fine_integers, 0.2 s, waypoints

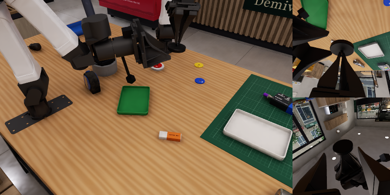R 273 44 168, 55 82 11, -83 56 -1, 75. L 292 83 199, 31 -37 -87, 68 73 -7, 6. Camera 663 -411 482, -55 54 -64, 70 71 0
27312,4367,16753,-7160,13268,7843,7500,29216,8281,19875,9617,24990,-3343,571

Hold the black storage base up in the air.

28231,6161,17154,-7305,13057,7696,7500,29215,8278,19877,9647,24993,-3318,0
